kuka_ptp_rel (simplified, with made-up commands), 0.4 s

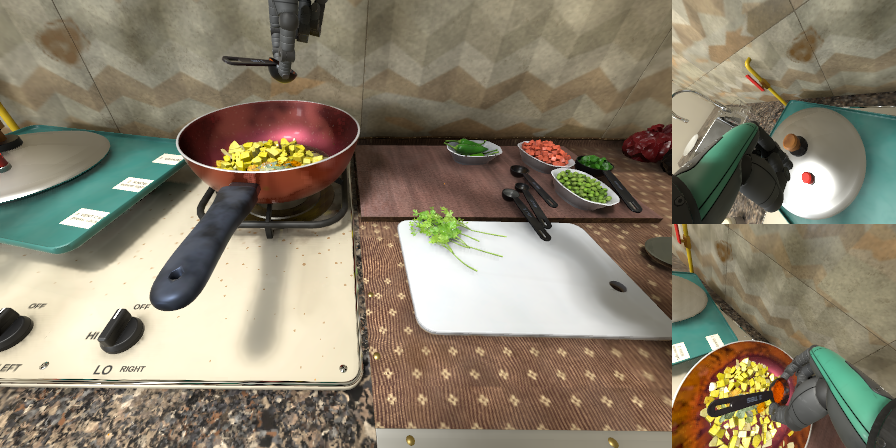R joints 137 7 -97 54 105 -68 37, 654 75 222, -6 19 -98, 96 30 0, 22, tips 15 20 124, 15 70 125, 6 44 64, -10 42 58, -22 41 52. L joints 108 55 -48 66 42 -103 36, 617 518 196, -2 0 -100, -71 -70 2, 0, tips 21 -44 81, 18 -48 124, 6 -44 74, -10 -40 66, -22 -38 60. Torso joints 129. Base. Head 0 24. Camera 218 1 304, 76 0 -65, 0 -100 0

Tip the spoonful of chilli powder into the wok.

R: PTP_REL {A1 -7.58, A2 7.99, A3 7.07, A4 6.43, A5 5.34, A6 10.38, A7 6.37}
R: GRIP(6.6)
L: PTP_REL {A1 -0.05, A2 0.08, A3 0.03, A4 0.04, A5 0.05, A6 0.03, A7 -0.01}
